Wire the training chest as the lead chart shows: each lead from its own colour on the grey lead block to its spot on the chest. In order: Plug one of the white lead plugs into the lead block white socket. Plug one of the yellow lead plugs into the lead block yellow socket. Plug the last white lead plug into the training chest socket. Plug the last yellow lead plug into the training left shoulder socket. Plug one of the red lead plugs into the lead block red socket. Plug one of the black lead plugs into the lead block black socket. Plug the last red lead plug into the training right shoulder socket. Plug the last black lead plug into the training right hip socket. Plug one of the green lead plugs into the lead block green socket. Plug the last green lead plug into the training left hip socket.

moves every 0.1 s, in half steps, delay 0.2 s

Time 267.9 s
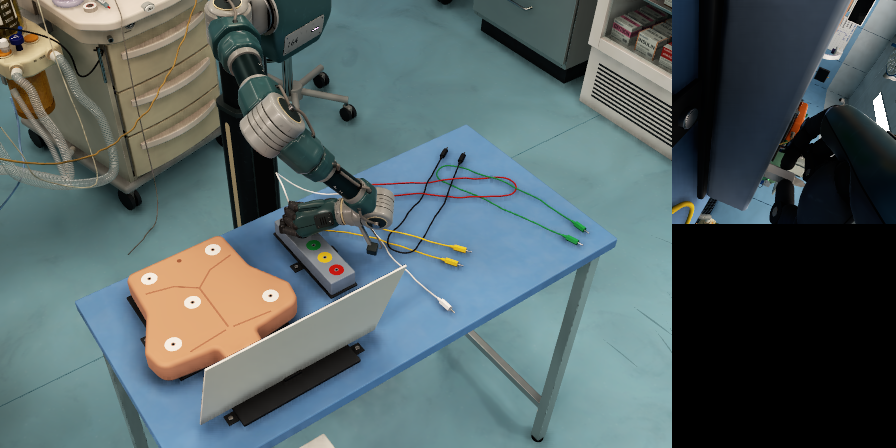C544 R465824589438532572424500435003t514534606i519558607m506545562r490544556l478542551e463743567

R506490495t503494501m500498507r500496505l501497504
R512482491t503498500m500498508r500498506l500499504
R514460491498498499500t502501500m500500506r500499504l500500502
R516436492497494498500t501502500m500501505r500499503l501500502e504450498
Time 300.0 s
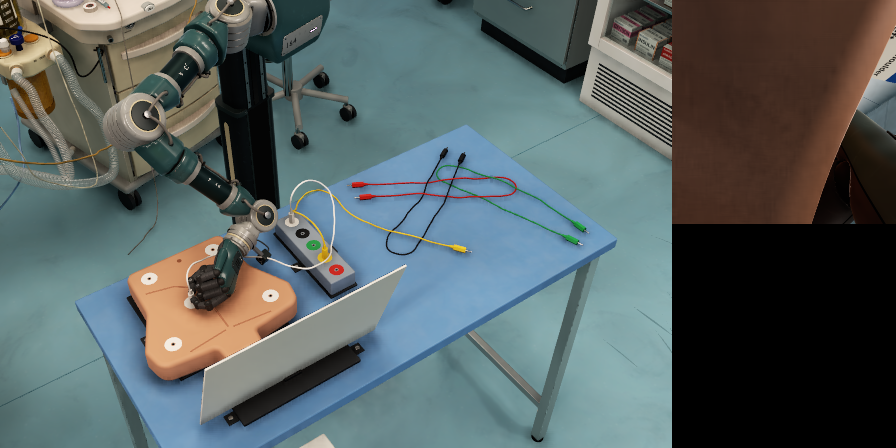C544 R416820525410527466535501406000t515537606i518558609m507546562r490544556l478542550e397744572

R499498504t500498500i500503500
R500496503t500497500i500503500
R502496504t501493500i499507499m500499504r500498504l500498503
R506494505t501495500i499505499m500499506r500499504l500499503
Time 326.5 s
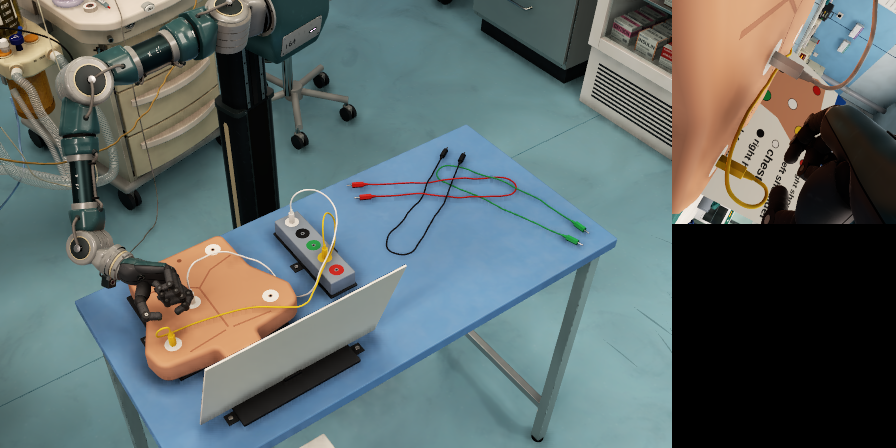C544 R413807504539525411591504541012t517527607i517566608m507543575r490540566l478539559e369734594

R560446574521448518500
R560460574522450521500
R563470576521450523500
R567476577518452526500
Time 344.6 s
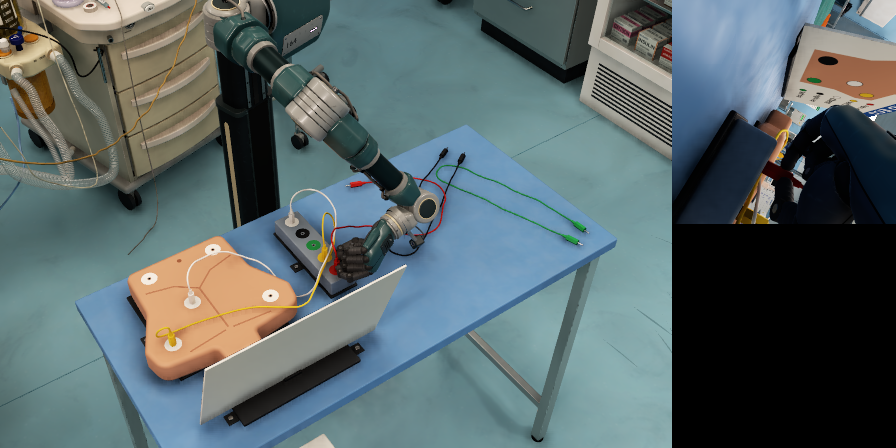C544 R490823550404527502500510400001t515536607i518558608m507546563r490543556l478542551e485743578

hold
R502512507
R502508507
R502504504
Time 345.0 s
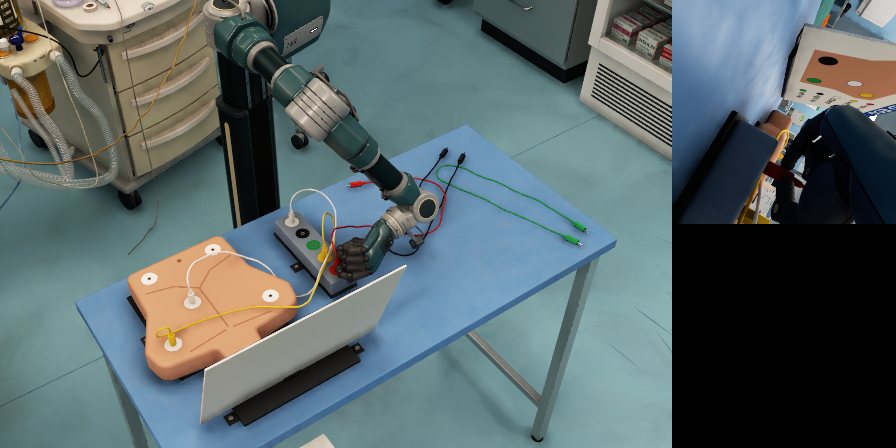C544 R490824550404527502500509400000t514536607i518558608m507546563r490543556l478542551e485742578

R502502504
hold
hold
R502500504t504513493i503488493
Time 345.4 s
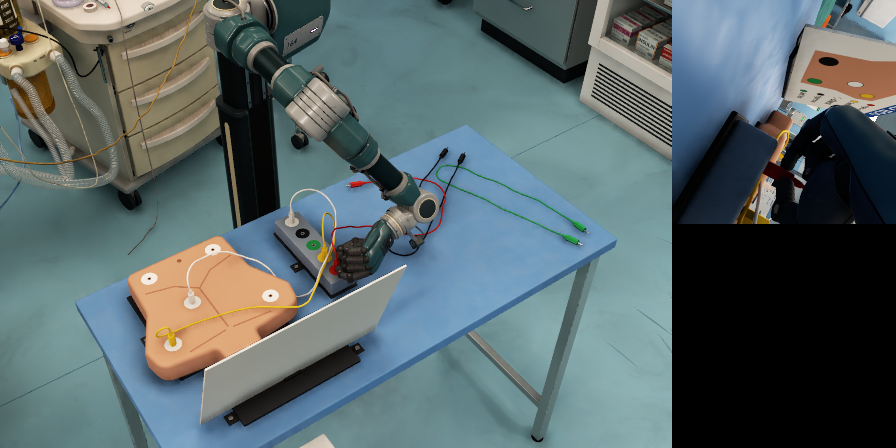C544 R490824550404527502501510401001t514536607i518558608m507546563r490543556l478542551e485742578

Rt499500500i500499500e491508496
R502500504t499499500i498501500
R502500504t499498500i495501498e489510494
Rt500497500i498502499
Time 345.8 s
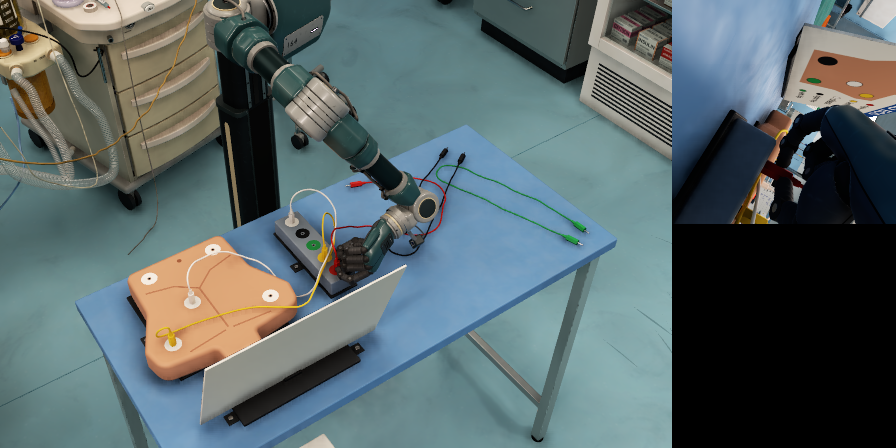C544 R490823550404527502501510401001t515536607i523559610m507546563r490543556l478542551e484742577

R499496504t500497499i499503499
R502494504t501493500i499507500m500499504r500498504l500499503
R506494502t502495500m500498507r500499504
R512490501t503497500i500503500m500498507r500498507l501498506
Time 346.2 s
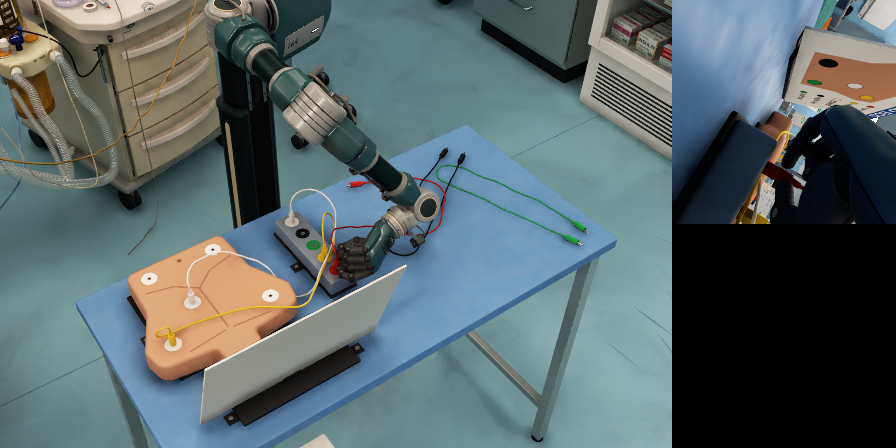C544 R491823550404527502501511401005t514533607i518561608m507546563r490543556l478542551e483743576

R518482503m500499507l500499504
R518458506498498499500i500500499r500500503l500500503
R518434513498498496500r500500502l500500502
R524412528500494490500r500500502
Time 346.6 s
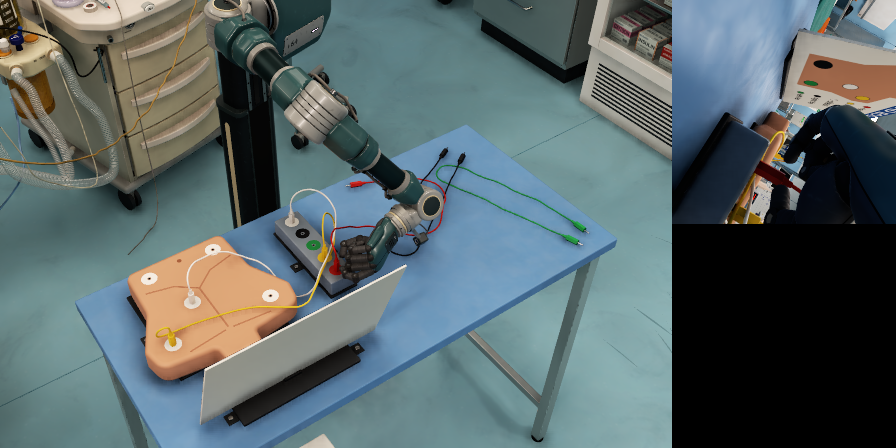C544 R493821550404527502501511401011t517528607i518566608m507543571r490541563l479540556e484743577

R535402543500490483500m499500501e490412497
R544406562501484476500r500500502l500500501e492410504
R549418578503482470500e491418508
R552436591506478465500
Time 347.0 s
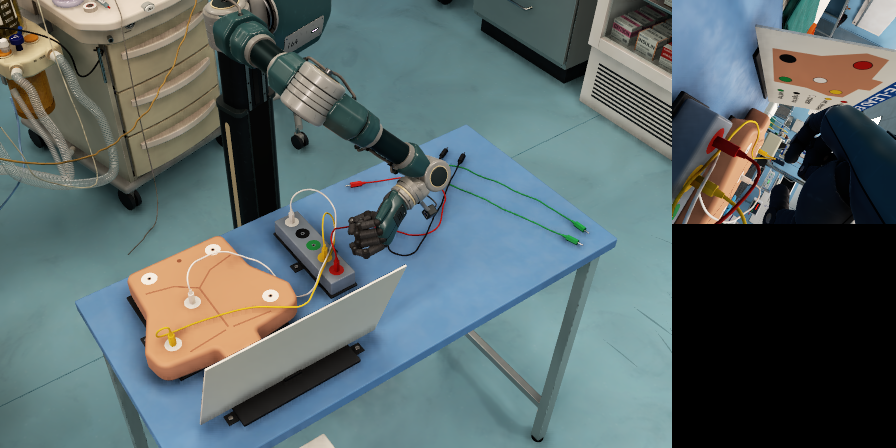C544 R499806554406534498506510401011t517528607i517566608m506543574r490541565l478540558e482729576

R555448598507476460500l501500501
R556464603511476458500
R554474605514476458500
R553486606515474459500
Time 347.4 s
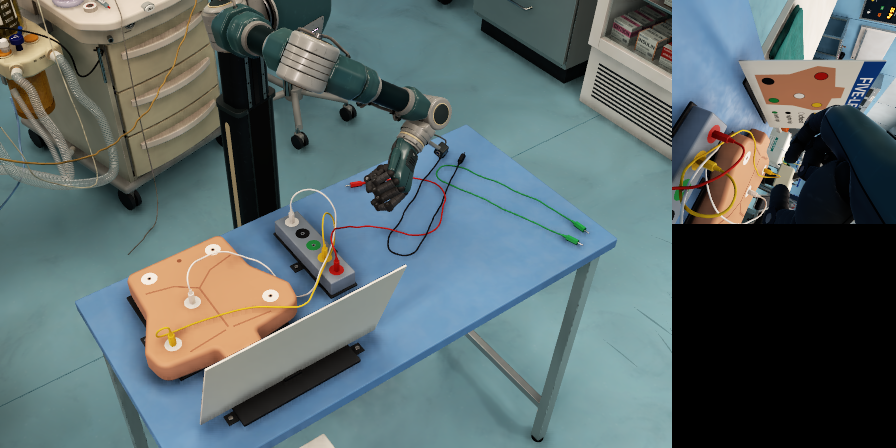C544 R510793571419556485524510403011t517528607i517566608m506543574r490541566l478540559e480714578

R553494606515474459500
R552502608520476460500
R552508605522476459500
R550516604524476461500
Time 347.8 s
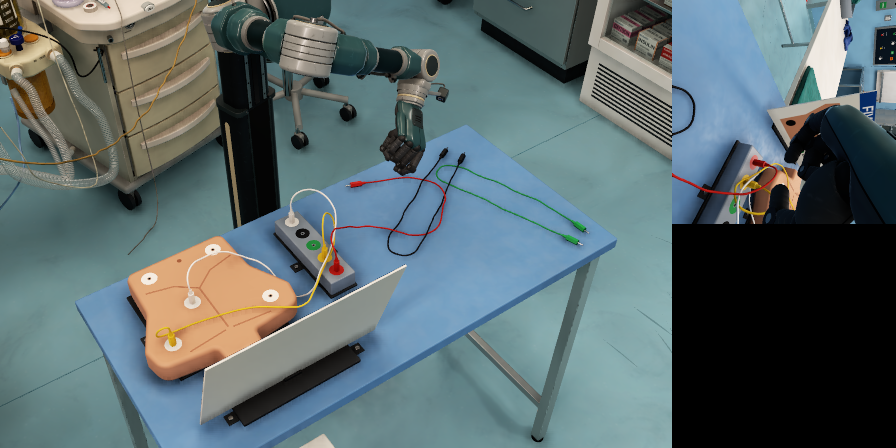C544 R523790591442579479544508411011t517528607i517566608m506543574r490541566l479540560e481709580

R548522603525476463500
R548528603526476465500
R548532600528476466500e520552500
R548538597530476470500
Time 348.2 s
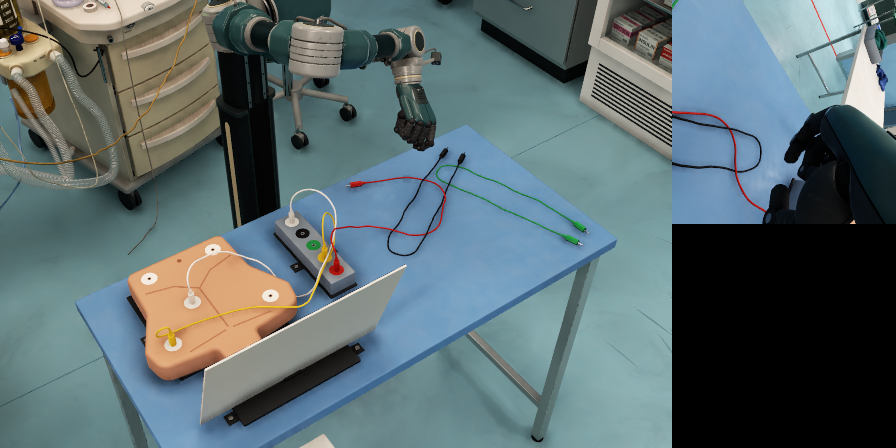C544 R535793613470594485561507421011t517528607i517566608m506543574r490541566l479540560e485712582

R546546596531476471500
R544554592530478473500
R543560589531478475500
R541570582529480477500
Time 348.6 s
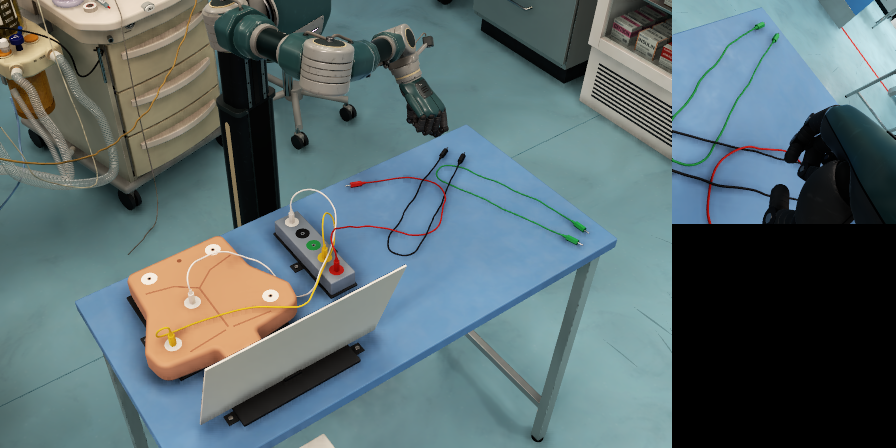C544 R546801633493600502575506434011t517528607i517566608m506543574r490541566l479540560e490722582

R537580577528482479500
R531592565525484483500
R525598551521488488500
R516588532513492492500
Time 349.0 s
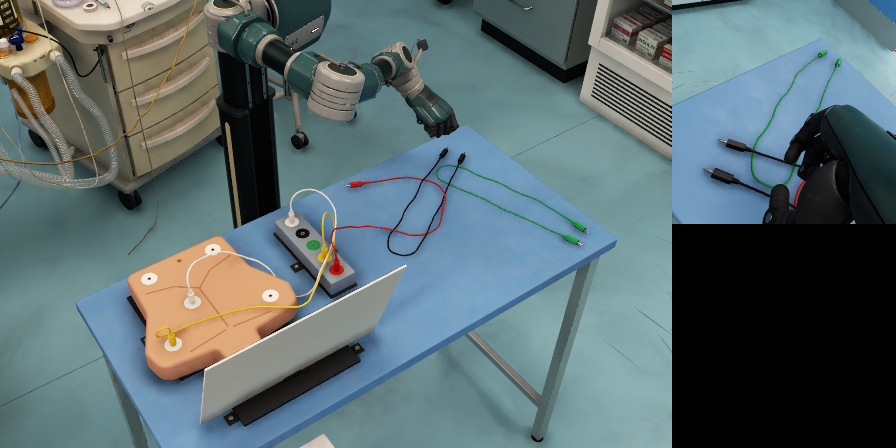C544 R555814651508597522584506447011t517528607i517566608m506543574r490541566l479540560e494738584

R508568513
R502538504
hold
hold
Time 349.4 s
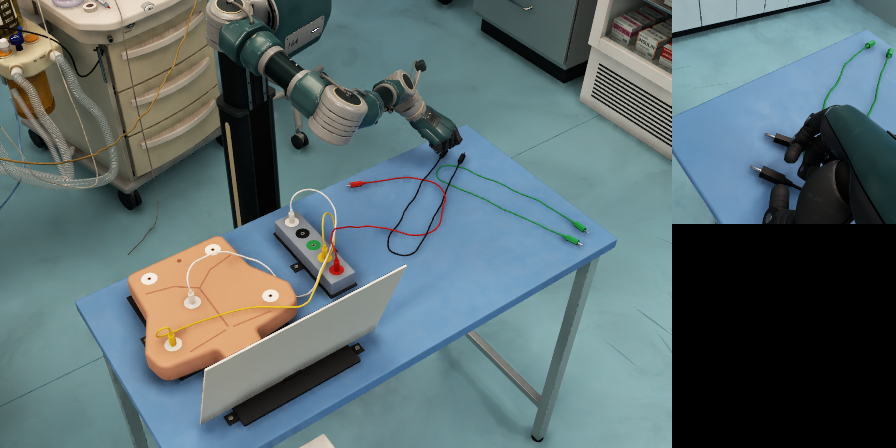C544 R559831659511594533588506453011t517528607i517566608m506543574r490541566l479540560e494754588

hold
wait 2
R500502500
hold
hold
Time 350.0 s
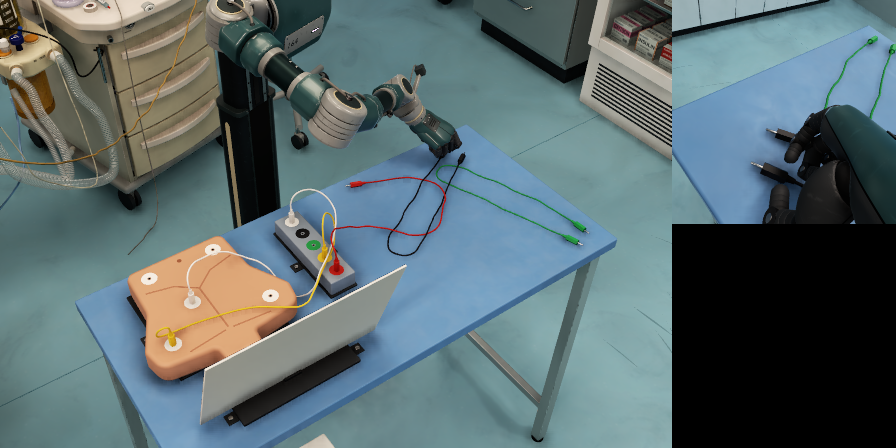C544 R559833659512594533588506453011t517528607i517566608m506543574r490541566l479540560e494755588

R499500502
hold
R500502503
R508516496501502498500
R516530492
R512534494498502499500
R504528501
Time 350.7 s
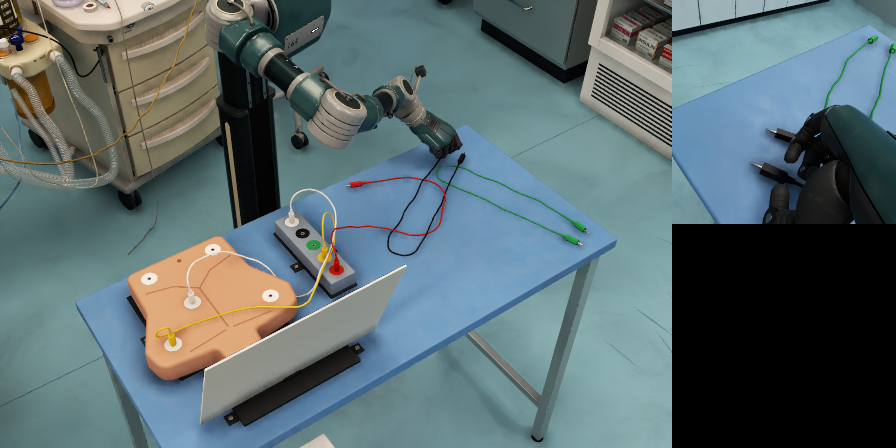C544 R559834658512594533588506452011t517528607i517566608m506543574r490541566l479540560e494756588

R499524502
R499520502
hold
R499508502i500500501
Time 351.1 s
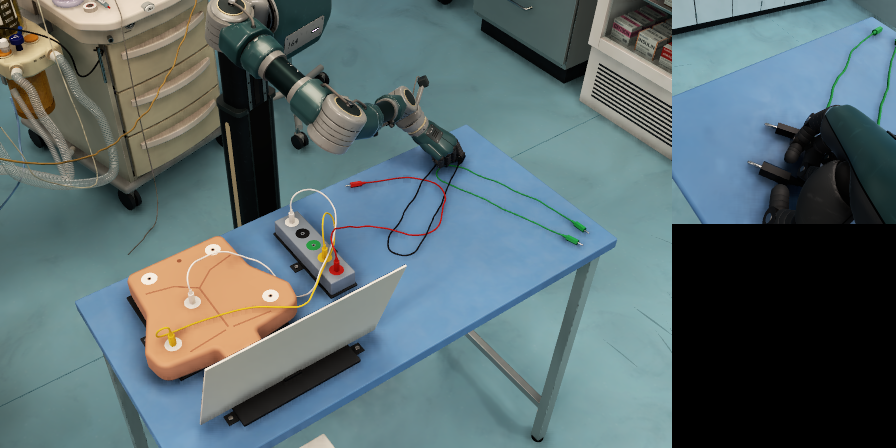C544 R561841657513594532587505452011t517528607i517566608m506543574r490541566l479540560e493760589

hold
hold
Ri499501502
Rt500503500i500499502
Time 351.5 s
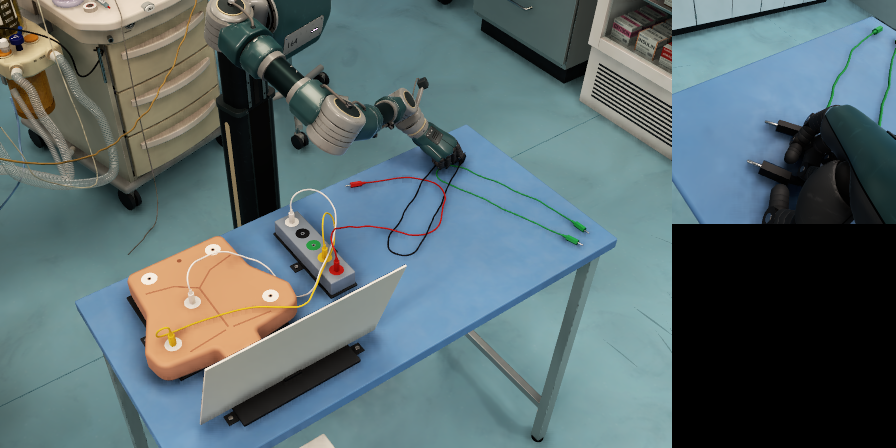C544 R561841657513594532587504451011t517528606i518565606m506543574r490541566l479540560e493761590

R498506503t500505500i500497501
R498504503i500496501
Ri500496501
Rt500502500i500496501
Ri500496501
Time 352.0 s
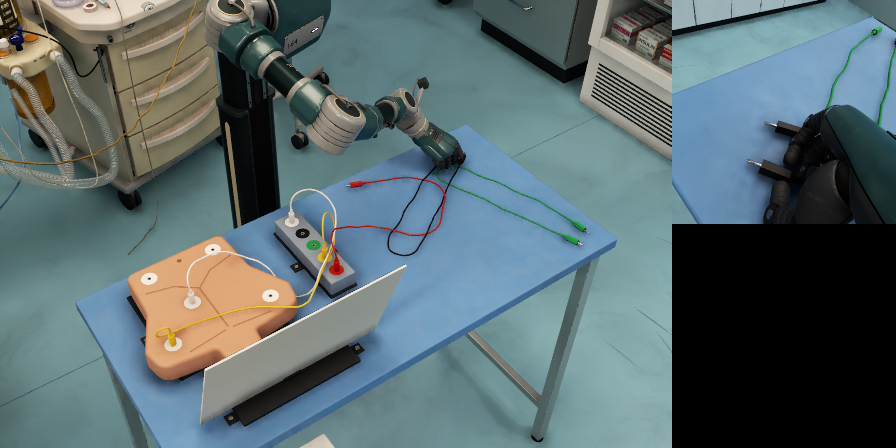C544 R561841657513594532587504451006t517532606i518563607m506543574r490541566l479540560e493761590

R496502502t500502500i500496501
Rt500502498i500497499
R498504503t501511493i502489493m500500498r500500497l500500498
Rt503519487i504482487m501500497
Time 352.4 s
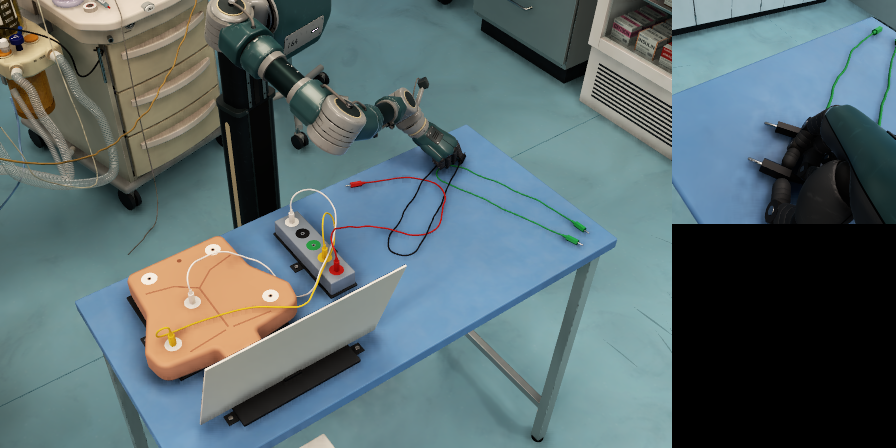C544 R561841657513594532587504451002t517534607i518559608m506543574r490541566l479540560e493761589

Rt503521487i504481487m501500497l500500497
Rt503520488i504482489m500500497r500500497
Ri504481489m500500497l501500498
Rt503521487i504480488m500500497r500500497l501501498
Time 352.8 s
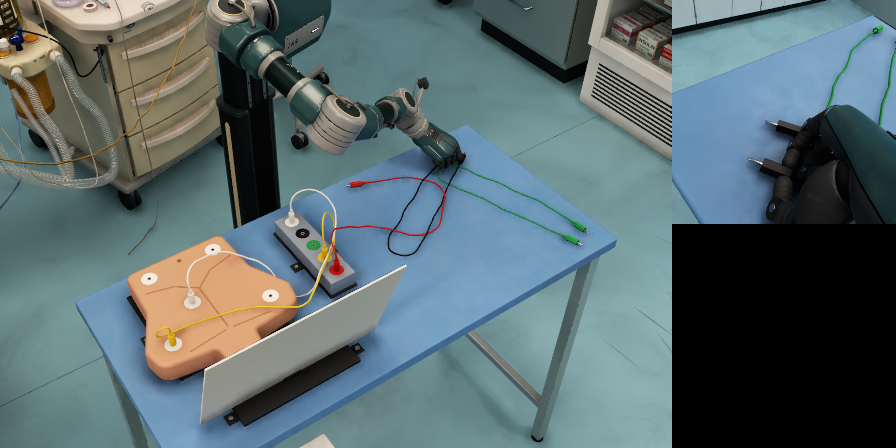C544 R561841657513594532587505451000t518536605i519558606m507543571r490541564l479540557e493761590

Rm500500497r500500497l501501498
hold
Ri505480486m500500497r500500497l500500498
hold
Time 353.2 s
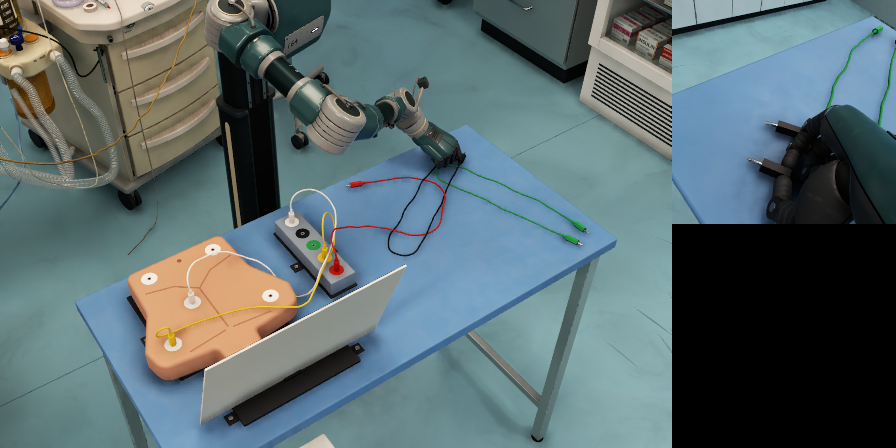C544 R561841657513594532587505451000t518536605i519558607m507543568r490541560l479540555e493761589

Rm500501497r499501498l500500498
R499496502
R496486499499502502500
R482470487494506505500m500501499r500501499l500501499
R466456472486514509500t502517490i504483489r500501498
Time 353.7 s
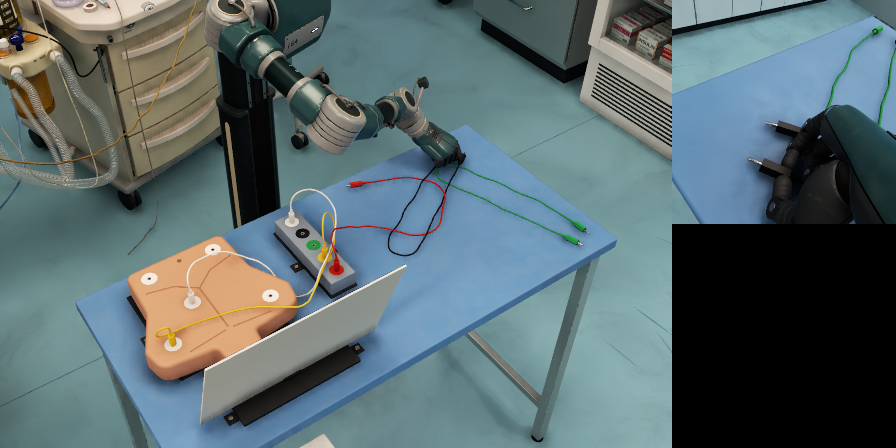C544 R561841657513594532587505452000t518536605i518558607m506544564r490541557l479541552e493760589

R443450453475522517500t501513493i503487492m500501498l500501498
R428452439469528522500t501511494i503488493r500501498l500501499
R419458431465530527500t501513492i503486491m500500499
R417462427466532529500t501515491i503484490m500500501r500501500
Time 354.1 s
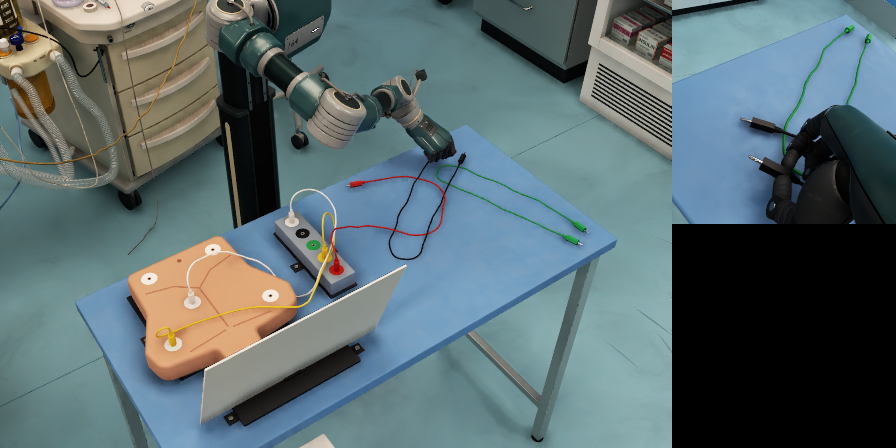C544 R554833651509597522582506443000t518536606i518558607m506545562r490542556l478542551e493753587

R417466427466532532500t502518489i504482488
R417468427468534533500t502520488i504481486
R417470427471534536500t502521486i504480484
R419472425473534537500
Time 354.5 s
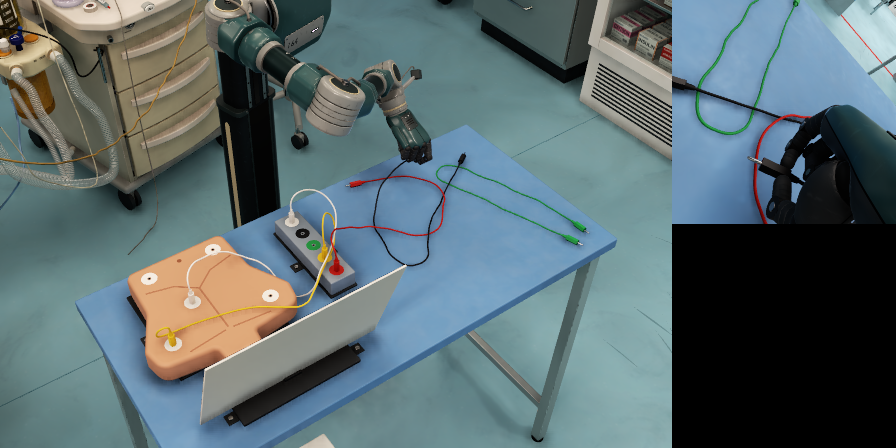C544 R537825635492600500567505426000t518536606i519558608m506545562r490543555l478542550e493744584

R417474424475534541500e485468484
R417476424476534542500
R417476424479534542500
R415478423481534543500
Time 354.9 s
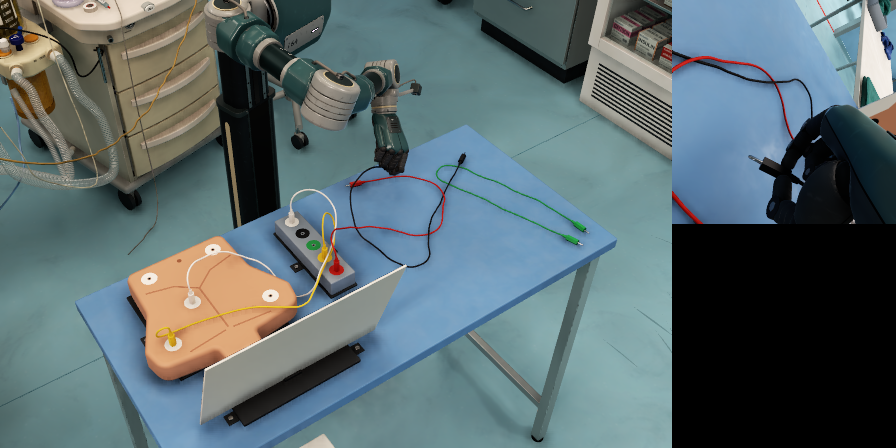C544 R519819620465593487546505411000t518536605i519558607m506545562r490543555l478542550e490739581

R415478420484534545500
R415480420486534547500e498418503
R417482421490534547500
R421482422491536546500
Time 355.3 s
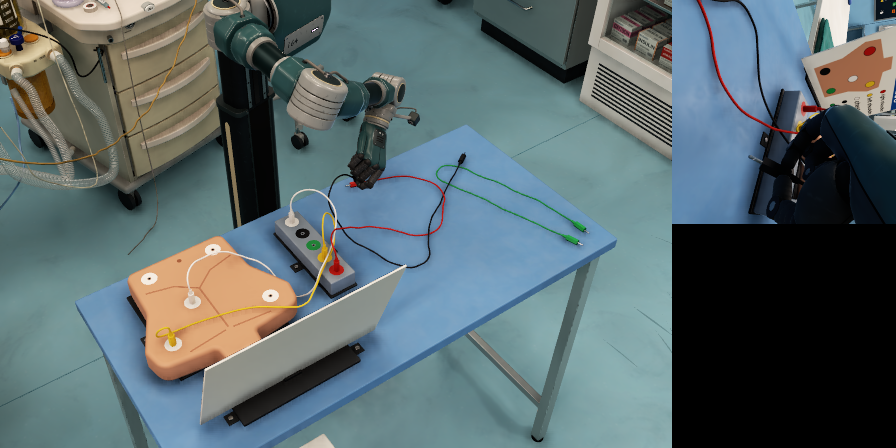C544 R500814603437576487523503403000t518536605i519558607m506545562r490543555l478542550e483735576

R417492421496536546500t502520487
R417496421498532543500
R434502438499524534500
R456508462499516524500t503522485i505478485
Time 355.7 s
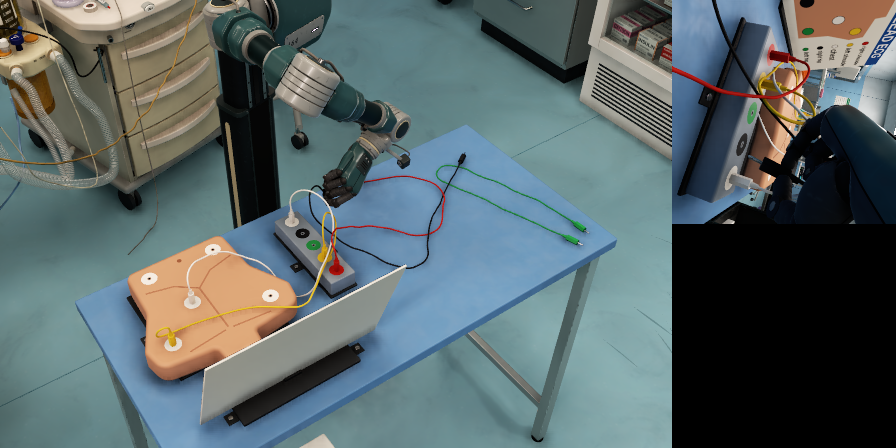C544 R482810588414551503497502400000t518536605i519558607m506545562r490543555l478542550e479727574

R479508485500508513500t502520487i504480487
Rt502517490i504483489m500500499
Rt501513493i503486492r499501499l500500499
Rt501511495i502488494
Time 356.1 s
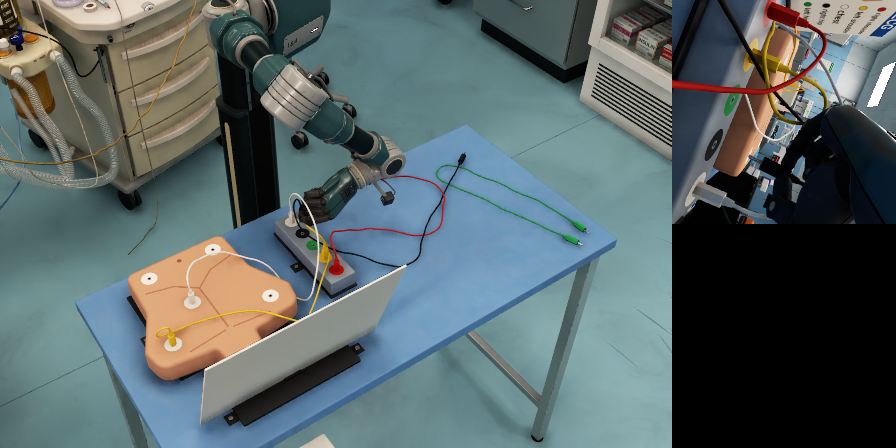C544 R471811578407534515484501401000t518536606i518558608m506545562r490543555l478542550e474730571

Rl500499500
Rm500500501r500500501
R500498503e503496502
Re505494504
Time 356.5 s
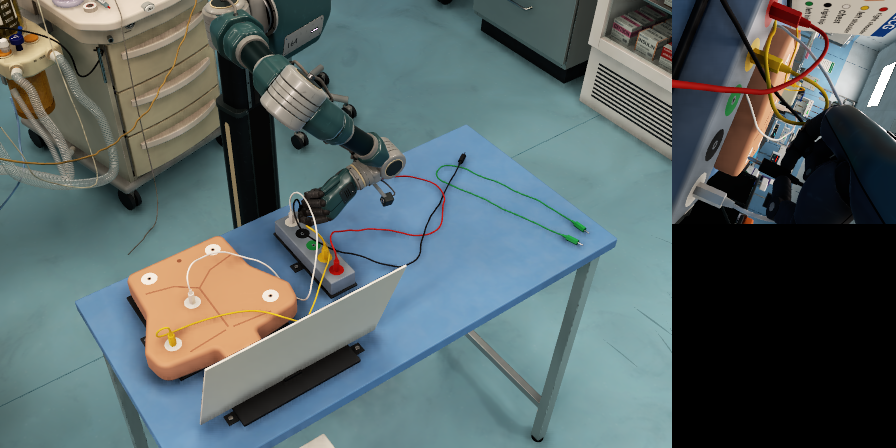C544 R471811578407534515484501401000t518536606i518557609m506545562r489544555l478542550e473730571

hold
hold
hold
R500516503499500504500
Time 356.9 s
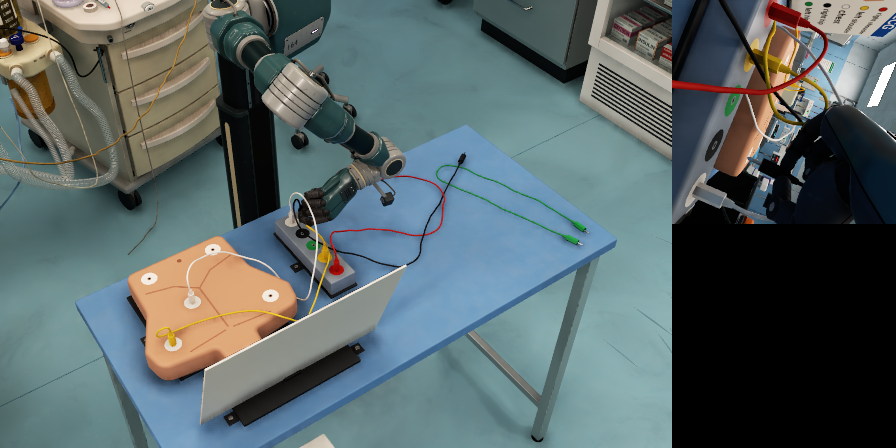C544 R472811578407534515484501401000t518536606i518557609m506545563r490544556l478541550e474729571

R500534503500500510500
R500538503502500511500
R500528503502500507500
R498514503500500503500
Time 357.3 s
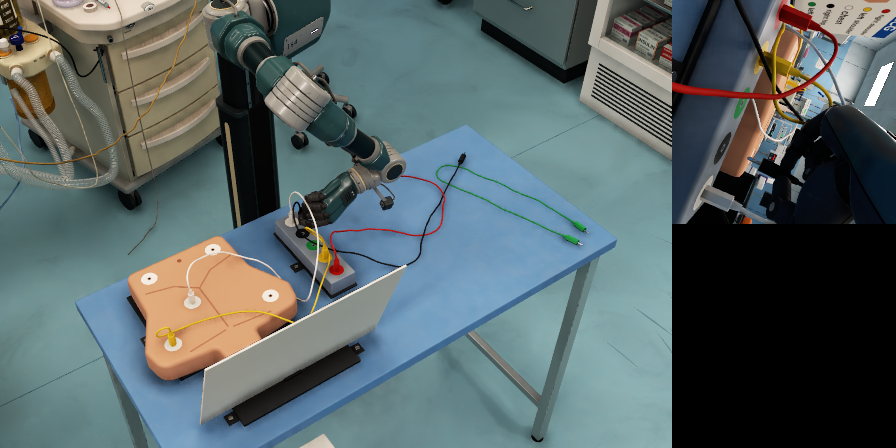C544 R471814578406531515484500401000t518536606i518557609m506545563r490544556l478541550e476733572

R498504503
hold
R500500503
hold
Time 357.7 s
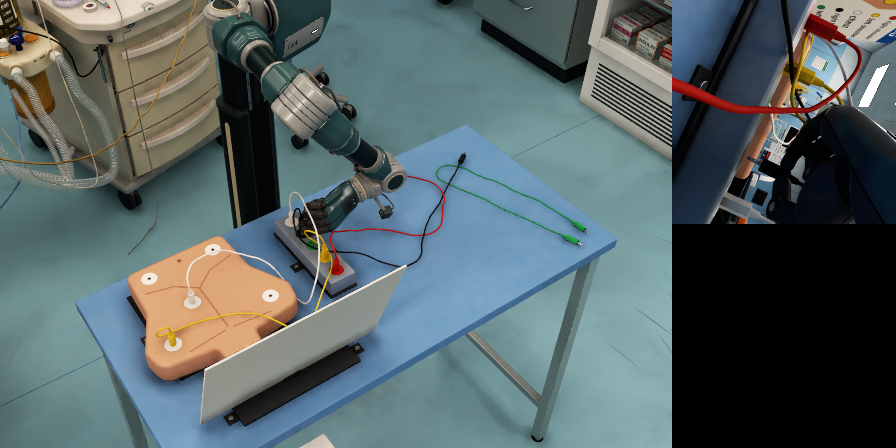C544 R471818578405528516484501401000t518536606i518557609m506545563r490544556l478541550e478737573

hold
hold
hold
hold
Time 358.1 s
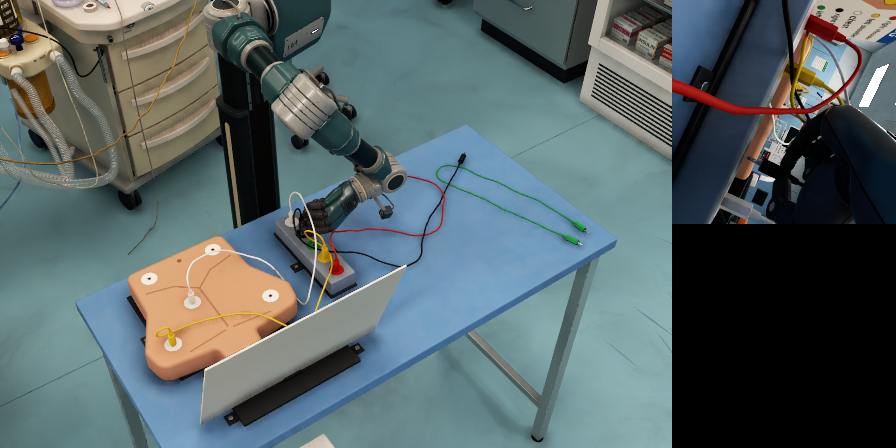C544 R471818578405528516484501401000t518536606i518557609m506545563r490544556l478541550e478737573

hold
hold
hold
hold
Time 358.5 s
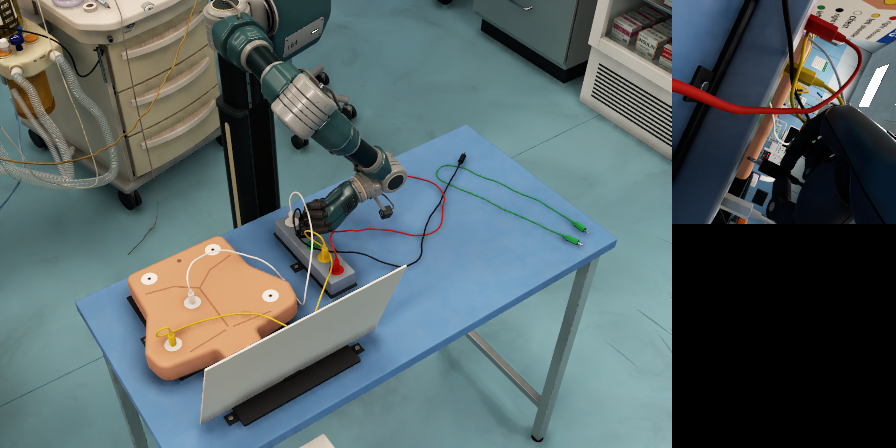C544 R471818578405528516484501401000t518536606i518557609m506545563r490544556l478541550e478737573

hold
hold
hold
R500504503500500503500
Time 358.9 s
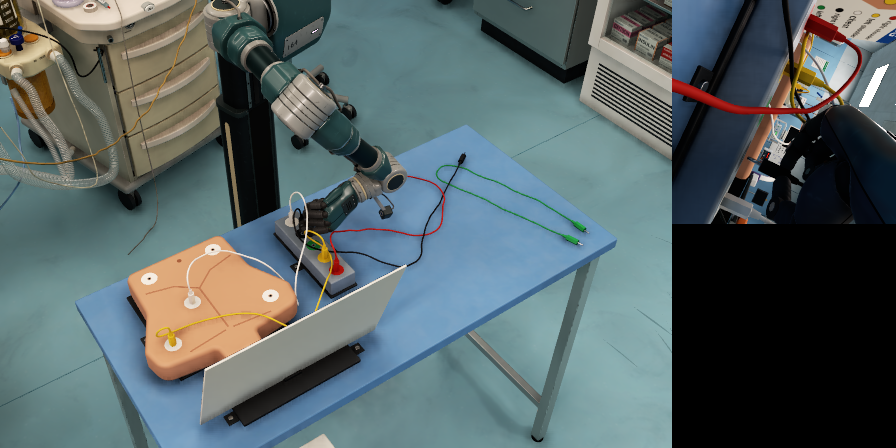C544 R471818578405528516484501401000t518536606i518557609m506545563r490544556l478541550e478737573

R500510503502500504500
R500512503
R500508503502500501500
R500504503
hold
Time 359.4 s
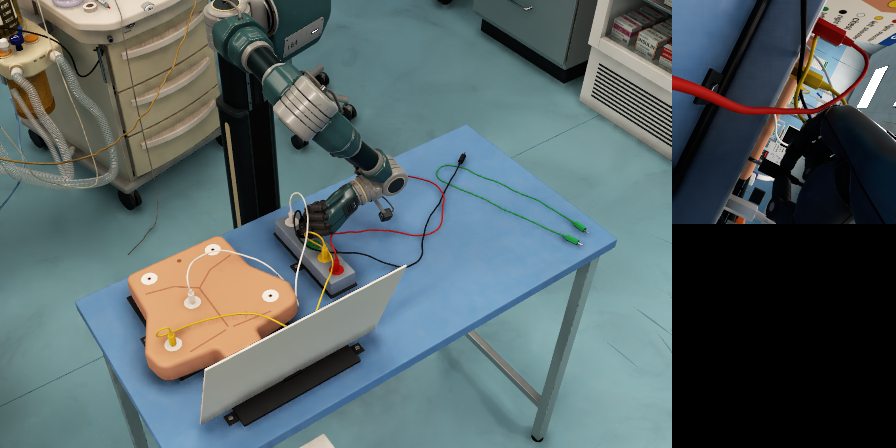C544 R472820578405526516484501401000t518536606i518557609m506545563r490544556l478541550e479738574

Rt501513493i503487492
Rt501515491i503485490
Rt502519488i504482487l501500501
R500506503t503521486i505480485
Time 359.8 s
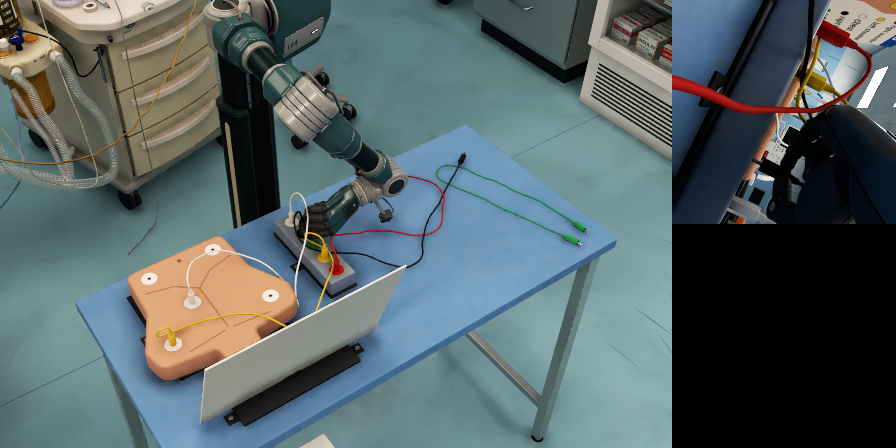C544 R472820578405525516484502401000t518536606i518557609m506545563r490544556l478541550e479739574

R500512503t503523484i505478483
R502514504t503524483i505477482
R502512504t503524484
R502512504
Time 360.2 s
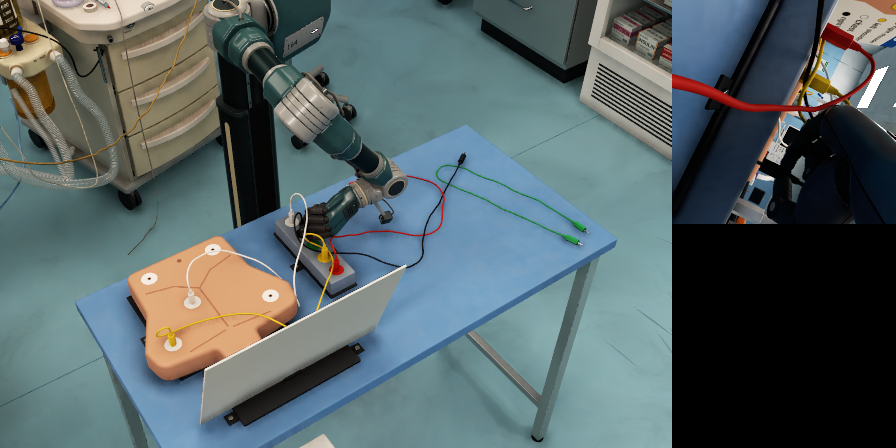C544 R472821578405525516484502401000t517536606i518557609m506545563r490544556l478541551e479740574

R500510503
R500508503
R498508503
R499510502
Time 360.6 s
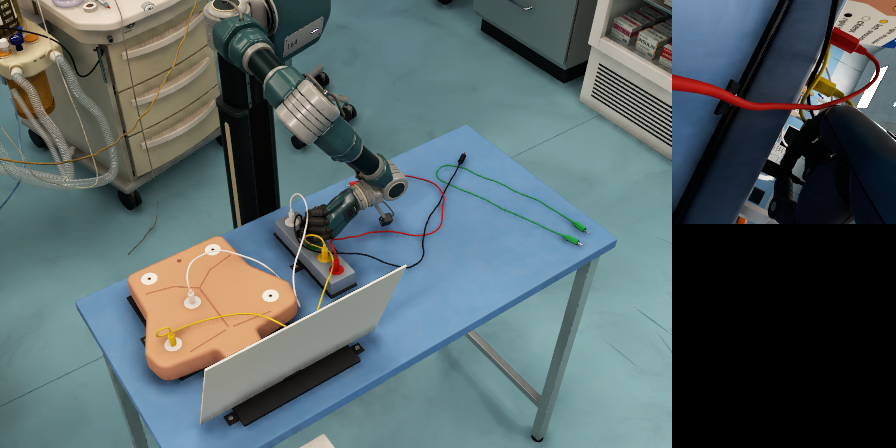C544 R472823578405525516484501401000t517537606i518558609m506545563r490544556l478541551e480741574

R503510500
R504510501
R506510502
R505510506
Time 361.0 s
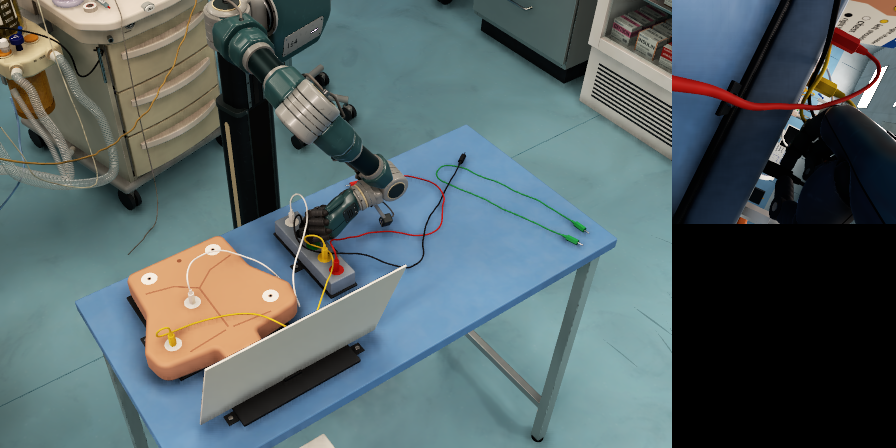C544 R472823578405525516484501401000t516537606i518558609m506545563r490544556l478541551e480741574

R504510508
R500510507
R498510506
hold
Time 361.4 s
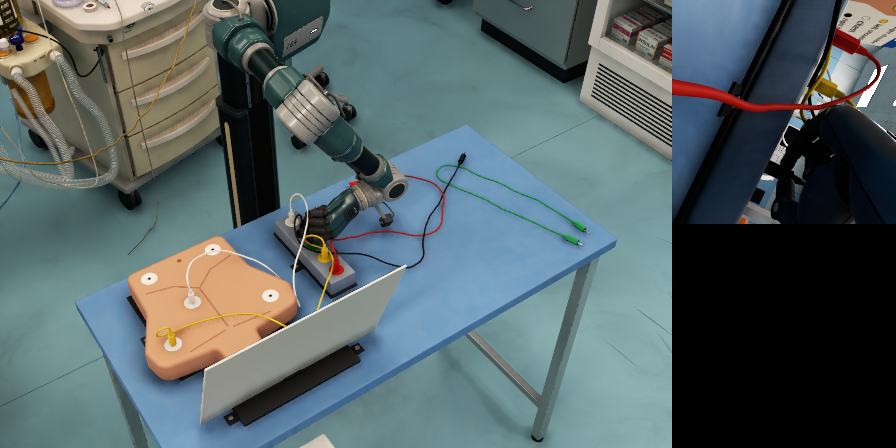C544 R472823579405525516484501401000t515537606i518558610m506545563r490544556l478541551e480742575

R500510503
R499506502
R499502502
R500502500
hold
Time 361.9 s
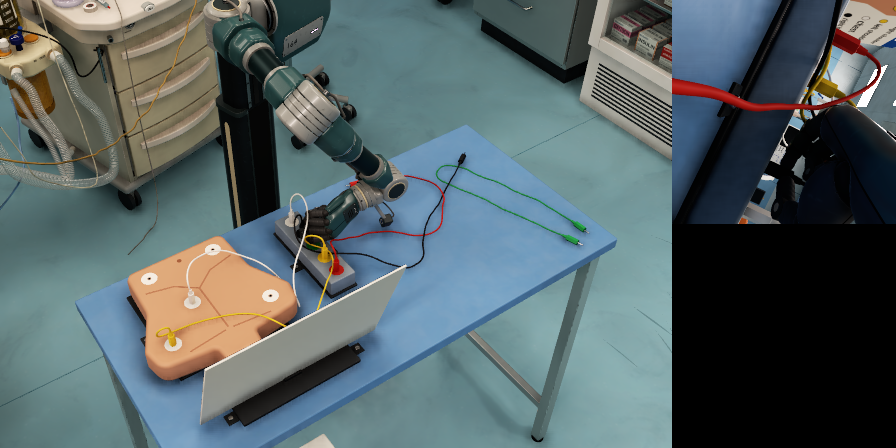C544 R472823579405526516484501401000t515537606i518558610m506545563r490544556l478541551e480742574

hold
R500500503t506521485i505478483m500500501r500499500
Rt504510495i502489491m500499505r500498503l500500503
R500498503t503496499i500502497m500501507r500497507l501498507
Rt502491501i499508498m500499509r500498508l500499505
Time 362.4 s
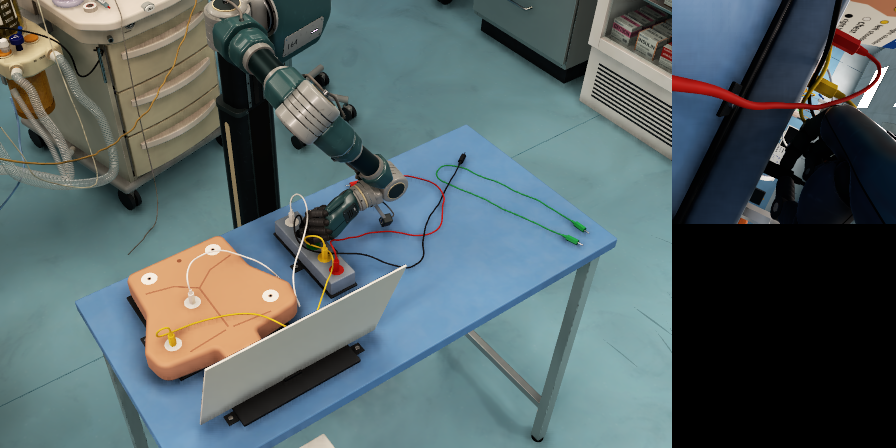C544 R472823578405526516484502401000t515537606i518558610m506545563r490543556l478541551e480741574

R502498501t502490502i499509499m500499507l500499503
R502496501t500493501r500499503l500500502
R503496502t500498500i500502501r500500502
R505494504i500499500m500500501
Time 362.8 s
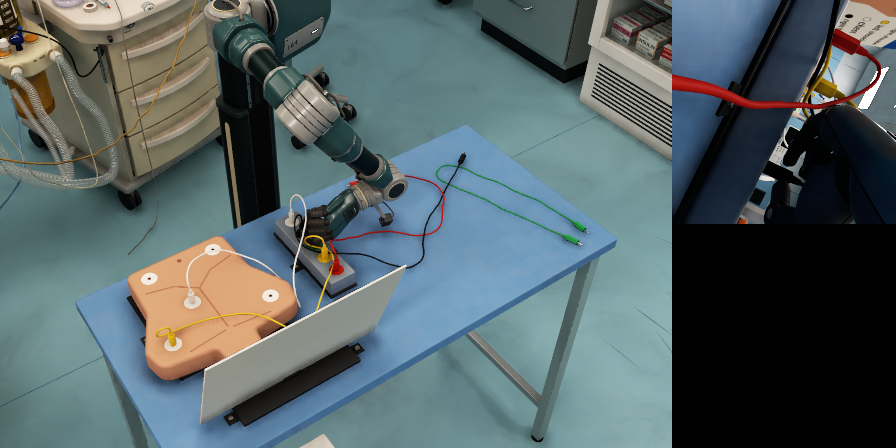C544 R472823578405526516484502401009t518530607i518564607m507544572r490540564l478540557e480741574

R512490501l501500501
R517482500498502499500
R520460503498506493500
R521436508498512486500l500499501
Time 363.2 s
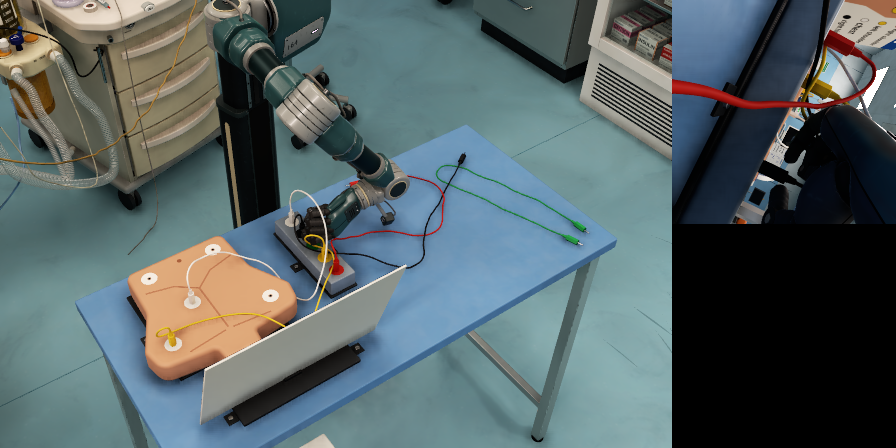C544 R473822578405525516484502401012t518528607i517566608m507543574r490540566l478540558e480740574

R522428514496524475500e475430487
R522436521493534465500
R523450527488538459500
R519464529485540459500
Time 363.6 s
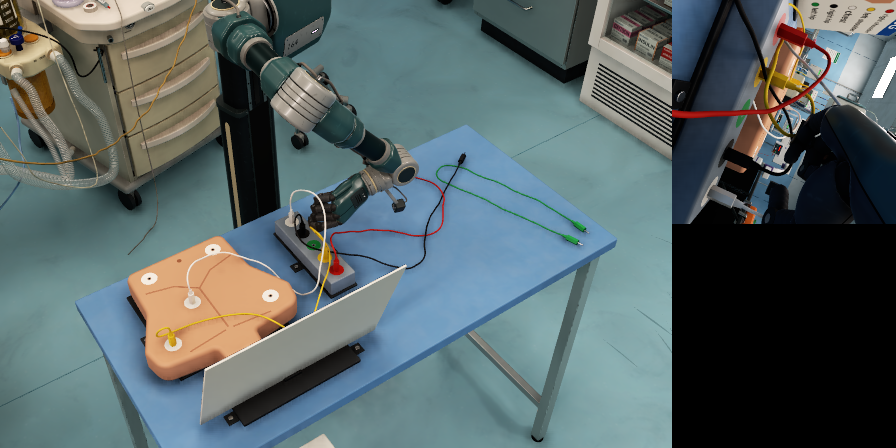C544 R478811579409535524475502403012t518528607i517566608m507543574r490540566l478539559e477731573

R516472529483542463500
R515478531481542466500
R513482532479542467500
R515484533478542469500
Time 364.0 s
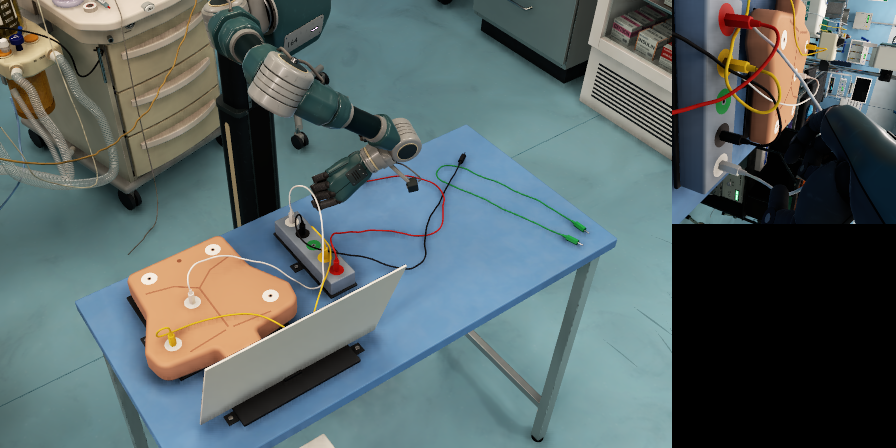C544 R483804585433561541450503413012t518528607i517566608m507543574r490540566l478539560e467721569

R513488532476544472500e468476496
R513490532473546473500
R514494535471546476500
R514496535471546479500
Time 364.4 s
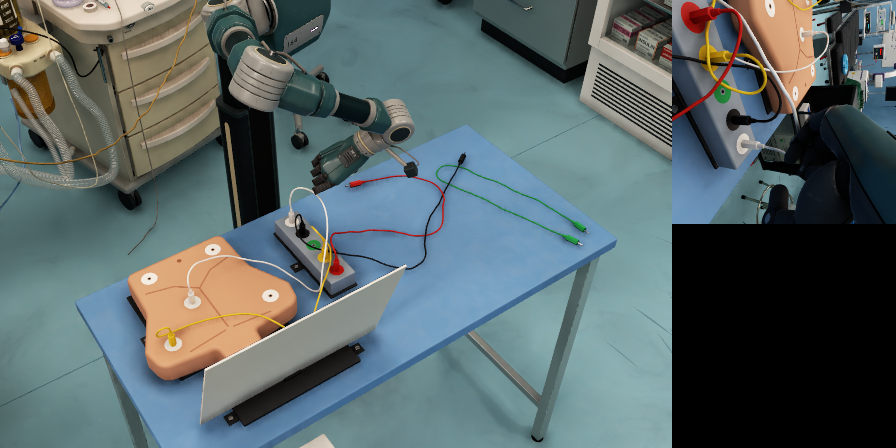C544 R487802591462581545427504432012t518528607i517566608m507543574r490540566l478539560e459716567

R513500537470546483500
R513500537469546485500e497498500
R514502538470548487500e507512500
R516506539470548490500
